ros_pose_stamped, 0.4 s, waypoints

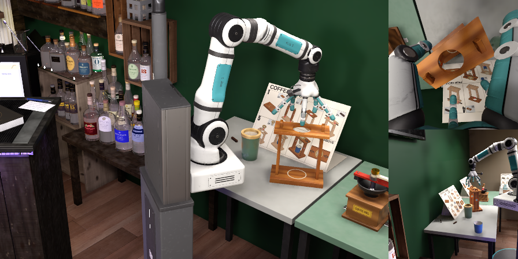R 499 93 289, 0 0 -100, 52 85 0, 134, tips 0 -75 146, 113 -37 129, 44 61 147, -44 61 147, -112 -37 129. Base. Camera -513 -1512 1110, 29 85 -43, 95 -32 1
pose: {position: {x: 0.4992, y: 0.0933, z: 0.2887}, orientation: {x: -0.270, y: -0.963, z: 0.001, w: 0.002}}
gripper: {position: 0.1345}
thumb: {thumb_x: 0.0000, thumb_y: -0.0754, thumb_z: 0.1464}
index: {index_x: 0.1128, index_y: -0.0366, index_z: 0.1291}
middle: {middle_x: 0.0443, middle_y: 0.0606, middle_z: 0.1467}
ring: {ring_x: -0.0442, ring_y: 0.0609, ring_z: 0.1468}
little: {little_x: -0.1124, little_y: -0.0365, little_z: 0.1294}
base: {forward: 0.0000, left: 0.0000, turn_left: 0.000}

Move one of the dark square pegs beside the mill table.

pose: {position: {x: 0.4993, y: 0.0933, z: 0.2885}, orientation: {x: -0.270, y: -0.963, z: 0.001, w: 0.002}}
gripper: {position: 0.1547}
thumb: {thumb_x: 0.0000, thumb_y: -0.0878, thumb_z: 0.1464}
index: {index_x: 0.0911, index_y: -0.0294, index_z: 0.1436}
middle: {middle_x: 0.0515, middle_y: 0.0710, middle_z: 0.1467}
ring: {ring_x: -0.0514, ring_y: 0.0703, ring_z: 0.1468}
little: {little_x: -0.0912, little_y: -0.0294, little_z: 0.1437}
base: {forward: 0.0002, left: 0.0000, turn_left: 0.000}
